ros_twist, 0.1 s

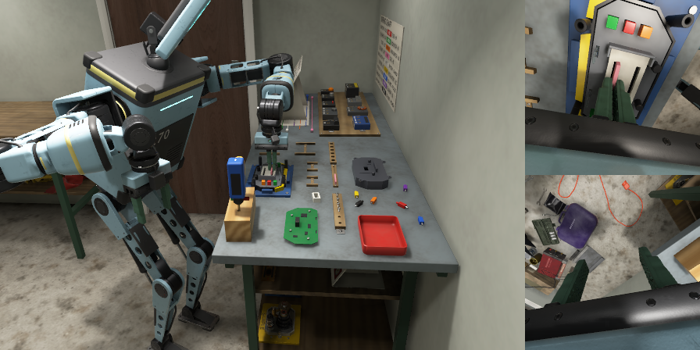R 352 -376 144, 1 0 -100, 17 99 0, 70. L 435 129 57, -2 -1 -100, -94 -34 2, 4. Base. Camera 987 -999 650, -42 79 -44, 89 44 -4

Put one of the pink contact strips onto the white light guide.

right_twist: {linear: {x: 0.000, y: 0.000, z: 0.000}, angular: {x: 0.00, y: 0.00, z: 0.00}}
right_gripper: {position: 0.070}
left_twist: {linear: {x: 0.003, y: -0.003, z: -0.006}, angular: {x: 0.00, y: 0.00, z: 0.00}}
left_gripper: {position: 0.000}
cmd_vel: {linear: {x: 0.000, y: 0.000}, angular: {z: 0.00}}
